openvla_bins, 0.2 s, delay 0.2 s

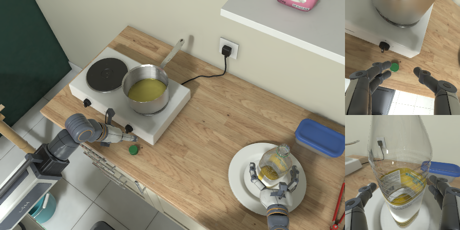R 328 177 964, 17 -66 73, 99 11 -13, 112, tips 0 -65 146, 12 64 147, -12 64 147. L -162 82 1065, 42 18 89, 89 10 -45, 46, tips 0 32 145, 12 -31 146, -12 -32 147. Camera 1067, -7 -51 -86

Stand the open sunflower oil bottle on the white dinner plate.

123 144 105 122 126 125 227 128 128 128 128 128 128 128 128 128 128 128 128 128 128 128 94 128 128 128 128 128 128 128 128 128
